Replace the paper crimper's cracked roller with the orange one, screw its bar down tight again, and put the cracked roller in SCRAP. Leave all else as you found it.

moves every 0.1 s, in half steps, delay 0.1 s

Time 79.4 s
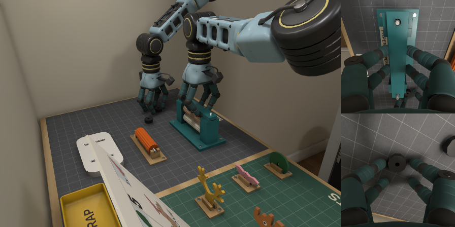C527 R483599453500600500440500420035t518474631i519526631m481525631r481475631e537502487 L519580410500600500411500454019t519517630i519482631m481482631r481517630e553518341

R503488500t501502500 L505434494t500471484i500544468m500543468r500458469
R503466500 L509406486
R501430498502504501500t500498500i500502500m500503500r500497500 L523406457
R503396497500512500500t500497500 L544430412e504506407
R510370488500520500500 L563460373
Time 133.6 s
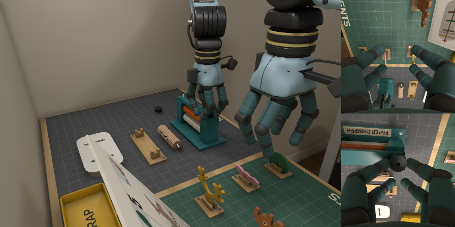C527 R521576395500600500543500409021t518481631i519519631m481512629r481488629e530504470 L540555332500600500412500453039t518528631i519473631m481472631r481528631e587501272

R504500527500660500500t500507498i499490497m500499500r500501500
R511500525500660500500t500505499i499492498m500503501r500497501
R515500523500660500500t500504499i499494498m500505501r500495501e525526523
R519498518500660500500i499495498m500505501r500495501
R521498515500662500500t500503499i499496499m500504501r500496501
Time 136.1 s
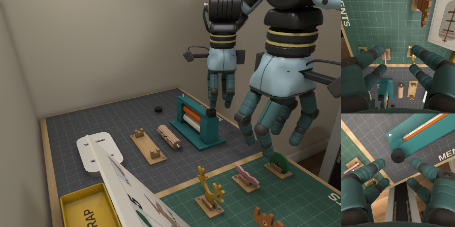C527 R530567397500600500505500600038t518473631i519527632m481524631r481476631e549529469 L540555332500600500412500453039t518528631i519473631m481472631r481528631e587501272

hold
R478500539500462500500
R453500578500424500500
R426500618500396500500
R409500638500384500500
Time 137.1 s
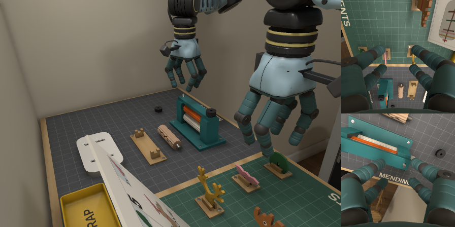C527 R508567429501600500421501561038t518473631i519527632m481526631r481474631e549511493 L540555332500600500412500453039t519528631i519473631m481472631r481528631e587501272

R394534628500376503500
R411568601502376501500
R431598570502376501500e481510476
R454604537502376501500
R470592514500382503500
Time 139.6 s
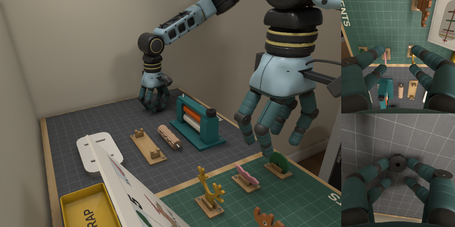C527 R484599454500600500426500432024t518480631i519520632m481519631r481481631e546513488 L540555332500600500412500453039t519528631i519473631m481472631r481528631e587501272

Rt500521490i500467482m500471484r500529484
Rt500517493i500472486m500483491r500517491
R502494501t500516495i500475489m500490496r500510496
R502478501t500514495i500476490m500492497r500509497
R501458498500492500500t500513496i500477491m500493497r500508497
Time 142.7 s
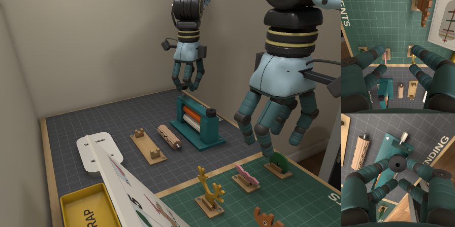C527 R513570427500600500556500583021t518481631i519518631m481508627r481492628e543499495 L540555332500600500412500453039t518528631i519473631m481472631r481528631e587501272

R503526500m500498499
Rt500507498i500487496m500500501r500499500
Rt500506498i500489496m500503501r500498501
R502502501i500490496r500497501
Rt500505499i500491497m500503501r500497501
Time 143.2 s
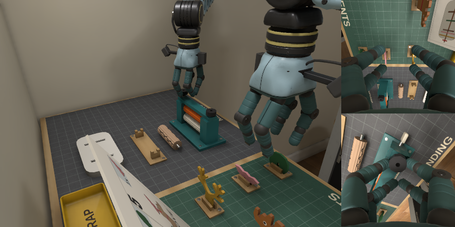C527 R513574427500600500557500582021t518481631i519519631m481508628r481492628e543501495 L540555332500600500412500453039t518528631i519473631m481472631r481528631e587501272

hold
Rt500507498i500488496m500499500r500501500
Ri500487496m500498499r500503499
R503502500i500488496r500502499
R501506498500508500500
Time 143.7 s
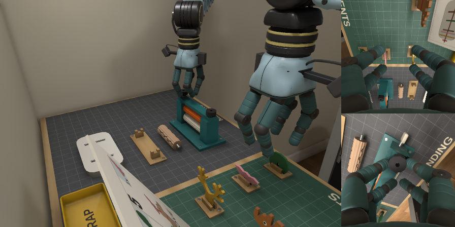C527 R513575427500600500557500582021t518481631i519518631m481509628r481491628e543501495 L540555332500600500412500453039t519528631i519473631m481472631r481528631e587501272

R495506493500550500500t500507498i500490496m500501500r500499500
R489504488500596500500i500490497
R485502487500634500500
R480502489500652500500t500507498i500487496m500499500r500501500
R477502494500658500500t500508498m500498500r500502500
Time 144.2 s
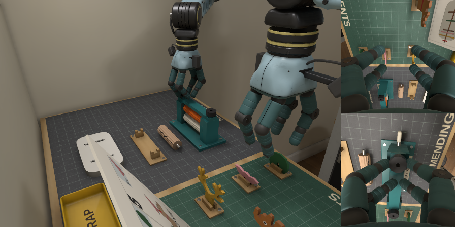C527 R511575425500600500589500545021t518481631i519519631m481510628r481491628e543503493 L540555332500600500412500453039t518528631i519473631m481472631r481528631e587501272

R476502501500660500500i500486495m500497499
R476502506500662500500m500498500
R478502511500662500500t500506498i500488496m500501500r500499500e505514497
R482500516500662500500t500505499i500490497m500503501r500497501
R483500520500662500500t500504499i500491497m500504501r500496501
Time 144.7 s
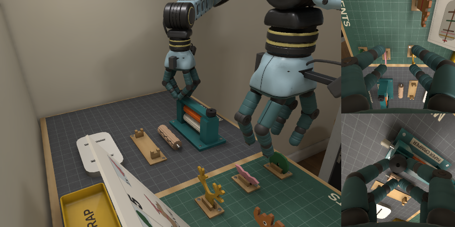C527 R506575426500600500581500442021t518481631i519519631m481508628r481492628e544507491 L540555332500600500412500453039t519528631i519473631m481472631r481528631e587501272

R488502524500662500500i500492498m500504501r500496501
R494502526499662502500m500502501r500498501
R501502527499662502500t500506498i500489497m500499500r500501500
R505502528500662500500t500507498i500487496m500496499r500504499
R511502525500660500500
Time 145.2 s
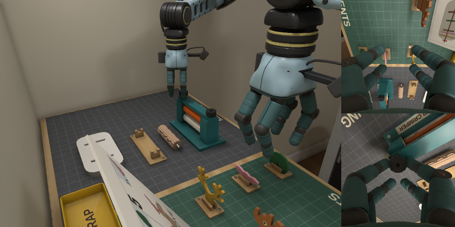C527 R504575430500600500484500401021t518481631i519519631m481511629r481489629e547510492 L540555332500600500412500453039t519528631i519473631m481472631r481528631e587501272

R515502523500660500500m500498499r500502499e523510513
R520502519500660500500i500489496e523508513
R524500515500662500500t500505499i500490497m500502501r500498501
R526500509500662500500i500491497m500503501r500497501
R527502505500662500500m500503501r500497501
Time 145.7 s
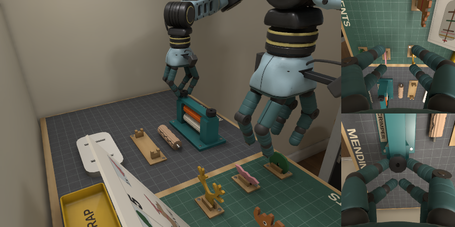C527 R507575434500600500405500469021t518481631i519519631m481509628r481491628e552512495 L540555332500600500412500453039t518528631i519473631m481472631r481528631e587501272

R527502499500662500500t501504499i500492498m500503501r500497501
R526502493500662500500
R524502486501662498500t500505498i500491497m500501500r500500499
R521500484501660498500t500506498i500490497m500499499r500501499
R515502479500660500500t500506498i500489496m500498499r500502499e516538474
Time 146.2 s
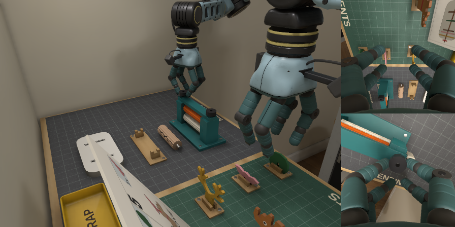C527 R512575433500600500429500571021t518481631i519518631m481512629r481489629e557517495 L540555332500600500412500453039t518528631i519473631m481472631r481528631e587501272

R511502478500654500500i500491497m500497499r500502499
R508500481500620500500t500502499i500497499m500499500r500501500
R505500488500570500500t500499500i500501500m500503501r500498501
R503500503500492500500t500496500i500503500m500506501r500495501
R500500513500422500500t500495500i500504500m500507501r500494501
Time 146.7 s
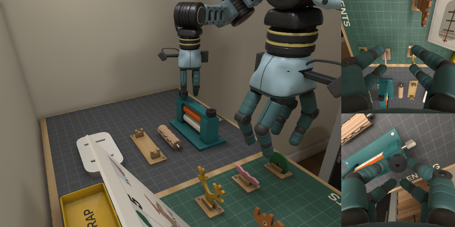C527 R513575429500600500503500600024t518480631i519520631m481511629r481489629e560523491 L540555332500600500412500453039t518528631i519473631m481472631r481528631e587501272

R496500520500372500500
R491500524500350500500t500499500m500506501r500494501
R488498521500344500500m500506501r500493501
R482498519500342500500
R480498515500340500500m500504501r500495501
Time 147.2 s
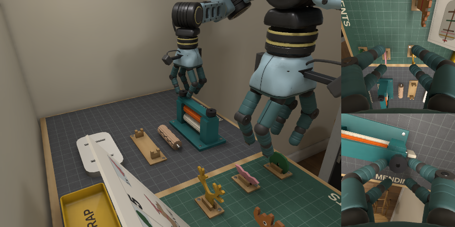C527 R512576433500600500426500567031t518476631i519523631m481520630r481481630e557518494 L540555332500600500412500453039t518528631i519473631m481472631r481528631e587501272

R478500508500340500500e472468505
R477500502500340500500
R477500496500340500500
R479498491500340500500
R480498486499340502500m500501500
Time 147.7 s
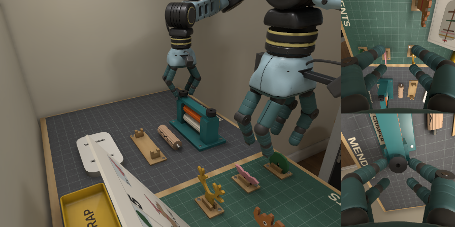C527 R507576434500600500406500465031t518476631i519523631m481523631r481477631e552512495 L540555332500600500412500453039t519528631i519473631m481472631r481528631e587501272

R484498482499338502500
R488498480500338500500
R494498476500340500500
R499498476500340500500
R505498475500340500500
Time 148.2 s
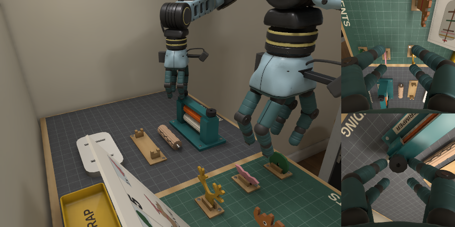C527 R504576430500600500489500401031t518476631i519523631m481524631r481477631e547510493 L540555332500600500412500453039t518528631i519473631m481472631r481528631e587501272

R510498475500340500500
R515500479500340500500e481482492
R520500483500340500500
R523500488500340500500
R526498493500340500500
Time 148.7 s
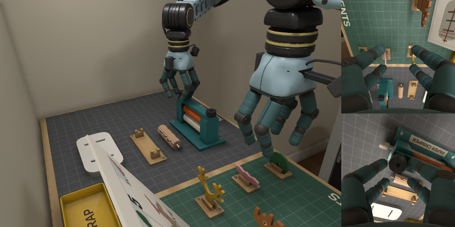C527 R506576425500600500584500445031t518476631i519523631m481524631r481477631e544507491 L540555332500600500412500453039t519528631i519473631m481472631r481528631e587501272

R527498499500340500500
R529498503500340500500
R526500509499340502500
R524500512500346500500t500505500i500495500m500496500r500504500
R517500511500382500500
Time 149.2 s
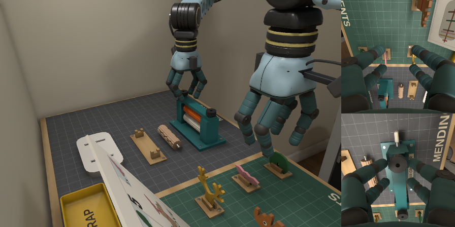C527 R511576426500600500587500550030t518476631i519523631m481524631r481477631e543504493 L540555332500600500412500453039t518528631i519473631m481472631r481528631e587501272

R512498507500424500500i500495500m500496500r500504500
R506498505500462500500t501500500i500499500m500498500r500501500
Rt500510497i500484494m500485495r500514495
R502500501500494500500t500520491i500469484m500471486r500528486
Rt500525487i500463478m500467480r500534480
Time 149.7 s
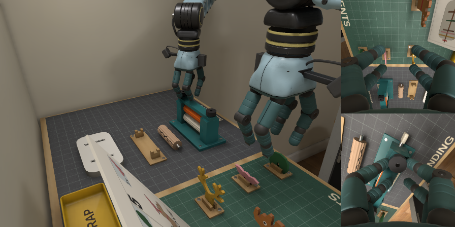C527 R513576427500600500557500582021t519481631i519518631m481513629r481487629e543502494 L540555332500600500412500453039t519528631i519473631m481472631r481528631e587501272

Rt500522490i500468482m500481488r500520488
Rt500520492i500469485m500486493r500515493
R502496501500508500500t500517494i500473487m500489495r500512495
R497494495500548500500t500516495i500474489m500490496r500510496
R490494490500596500500t500515495i500476490m500491496r500508496
R483494489500634500500t500514495i500479491m500494497r500506497e493512486
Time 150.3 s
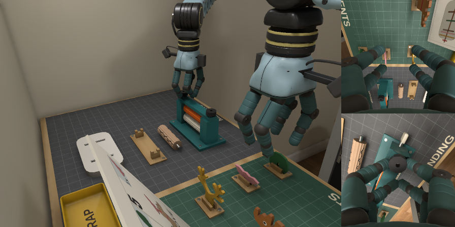C527 R512576427500600500562500578020t519482630i519518631m481506626r481495626e543502494 L540555332500600500412500453039t519528631i519473631m481472631r481528631e587501272

R479494491500652500500t500511496i500482493m500497499r500503499
R478494495500658500500t500509497i500485495m500501500r500499500
R477496499500660500500t500507498i501488496m500502501r500498501
R478496505502660501500t500506498i501489496m500503501r500497501
R478496511502660501500i501490496m500503501r500496501
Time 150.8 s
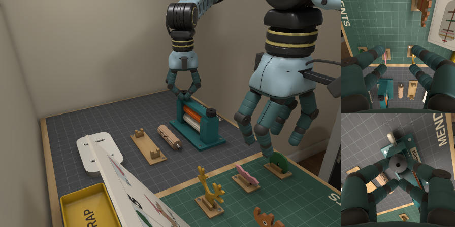C527 R508575425501600500600499492021t519482631i519519632m481508627r481493627e543505492 L540555332500600500412500453039t518528631i519473631m481472631r481528631e587501272

R482496516502660501500t500505498m500503501
R485496521502660501500i501490497
R491496524500660500500t500507498i501488496m500499500r500501500
R495496525500660500500t500509498i501485495m500496499r500504499e515508510
R501496527500660500500t500510497i501483494m500494498r500506498
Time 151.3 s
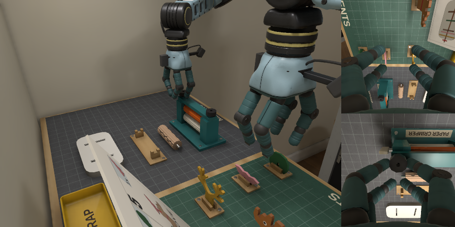C527 R504575428500600500538500408021t519481631i519519632m481511628r481489628e545509492 L540555332500600500412500453039t519528631i519473631m481472631r481528631e587501272

R505496525500660500500t500509497i501484494m500496498r500504498
R511496525500660500500t500507497i501487495m500501500r500499500
R516496521500660500500t500505498i501490496m500504501r500496501
R522496518500660500500t500504499i501492497m500506502r500494502
R524498515500660500500i501491497m500504502r500496502
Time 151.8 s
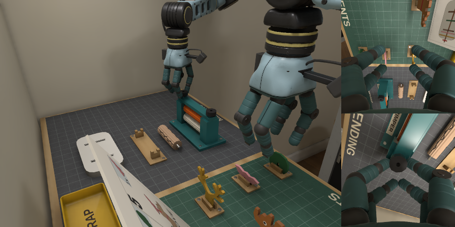C527 R505575433500600500435500424021t519481631i519519632m481508628r481492627e550511494 L540555332500600500412500453039t518528631i519473631m481472631r481528631e587501272

R526498509498662499500t500507498i501488496m500499500r500501500e522514508
R527498505498662499500t500508497i501486495m500497499r500504499e520514504
R528496497500660500500i501487496
R526496493500660500500t500507498i501488496m500499500r500501500
R524496486500660500500t500506498i501489496m500501500r500499500
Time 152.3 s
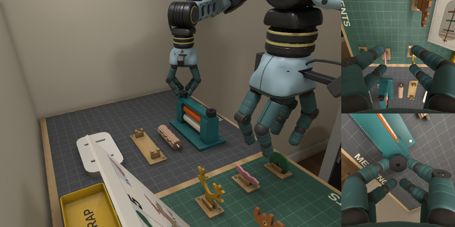C527 R510575434500600500403500523021t518481631i519519632m481509628r481491628e555514496 L540555332500600500412500453039t519528631i519473631m481472631r481528631e587501272

R520498483500662500500i501490497m500502501r500498501
R515498479500662500500t500505499i501491497m500503501r500497501
R511498478500654500500t500504499i501493498m500502501r500498501
R507498482500618500500t500502500i500498500m500499500r500501500e511528478
Rt500499500i500501500m500500499r500500499
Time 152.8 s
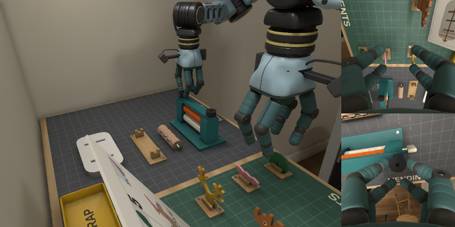C527 R513575431500600500476500597022t518481631i519519632m481511629r481489629e559521492 L540555332500600500412500453039t518528631i519473631m481472631r481528631e587501272

R502498501499490502500t500497500i500503500m500502500r500498500
R500498513499420502500t500495500i500505500m500505500r500495500
R496498520499372502500
R492498525500352500500t500499500m500506501r500494501
R488498521500344500500i500501499m500506501r500493501
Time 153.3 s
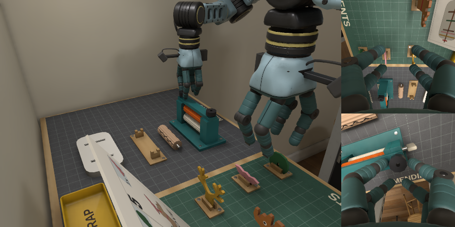C527 R513575431500600500470500595031t518476632i519523632m481514629r481486629e558520493 L540555332500600500412500453039t518528631i519473631m481472631r481528631e587501272

R483498517500342500500i500500499m500507502r500493502
R480498512500340500500
R477500509500340500500m500504501r500496501
R477500502500340500500
R476500498500340500500
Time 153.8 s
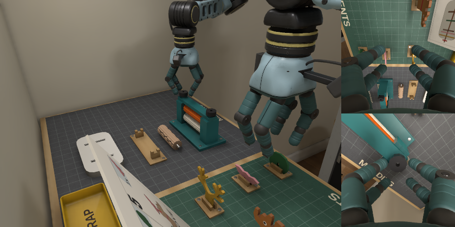C527 R510575434500600500402500519031t518476632i519524631m481522631r481479631e554514496 L540555332500600500412500453039t518528631i519473631m481472631r481528631e587501272

R479498491500340500500e470478493
R480498486499340502500
R484498482499338502500
R488498480500338500500
R494498476500340500500
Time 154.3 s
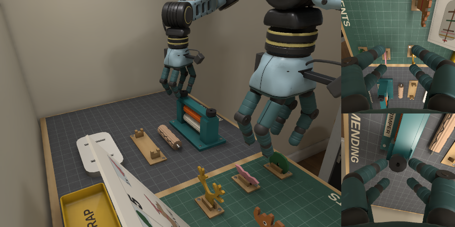C527 R505575432500600500439500421031t518476632i519524631m481523631r481477631e549510494 L540555332500600500412500453039t519528631i519473631m481472631r481528631e587501272

R499498476500340500500
R505498475500340500500
R512498476500340500500
R518498478500340500500
R520498483500340500500
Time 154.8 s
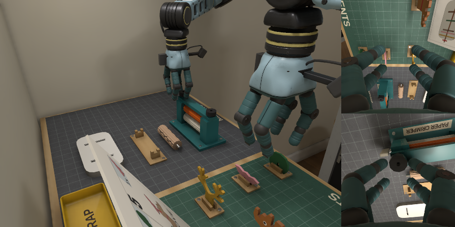C527 R505575428500600500543500410031t518476632i519524631m481523631r481477631e545508491 L540555332500600500412500453039t519528631i519473631m481472631r481528631e587501272

R523500488500340500500
R525500492500340500500e489478504
R528500497499340502500
R526498503500340500500
R526498509500340500500
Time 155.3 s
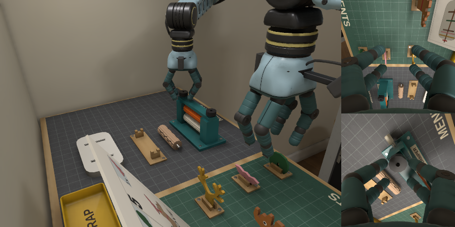C527 R509575425500600500600500497031t518476632i519524631m481523631r481477631e543505492 L540555332500600500412500453039t518528631i519473631m481472631r481528631e587501272

R524498512500346500500t500506499i500495500m500496500r500504500
R518500512500382500500
R511498509500424500500t500505500i500495500
R506500505500462500500t500501500i500499500m500500501r500499500
Rt500510496i500485494m500486495r500513495
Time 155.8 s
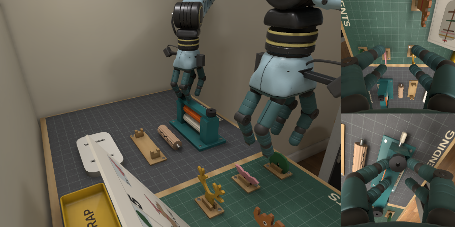C527 R512575427500600500563500578023t518480631i519520631m481520631r481480631e543501494 L540555332500600500412500453039t519528631i519473631m481472631r481528631e587501272

R504500501500494500500t500519491i500472486m500473487r500527487
Rt500523489i500467482m500469483r500531484
Rt500520491i500470485m500482490r500519490
Rt500519492i500471486m500487493r500513494
R503498500500508500500t500517493i500474488m500490495r500510495
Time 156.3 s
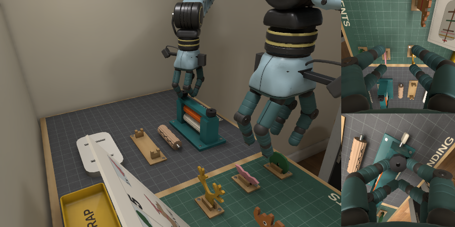C527 R513575427500600500557500582019t518482630i519518630m481505626r481495625e543501494 L540555332500600500412500453039t519528631i519473631m481472631r481528631e587501272

R497498495500550500500t500516494i500476490m500491496r500509496
R490498490500596500500i500477490m500492496r500508496
R485498487500634500500t500515495i500478491m500492497r500507497
R479498491500650500500t500514495m500493497r500506497
R478498495500658500500i500479492m500494497r500506498e497516487
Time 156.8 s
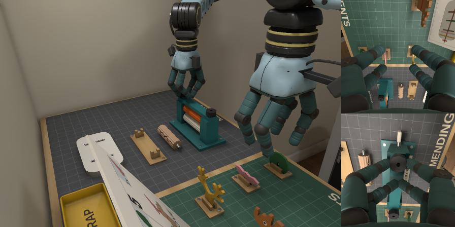C527 R511575425500600500589500545020t518482630i519518631m481506626r481494626e543503493 L540555332500600500412500453039t519528631i519473631m481472631r481528631e587501272

R477498499500660500500t500513496i500480493m500495498r500505499e500514490
R478498505500660500500t500512496i500482493m500496498r500504499e504514493
R478498511500660500500t500511497i500483494m500497499r500503499e507516495
R482498516502660501500t500510497i500485495m500499500r500501500e510514500
R486498520502660501500t500509497i500487495m500501500r500499500
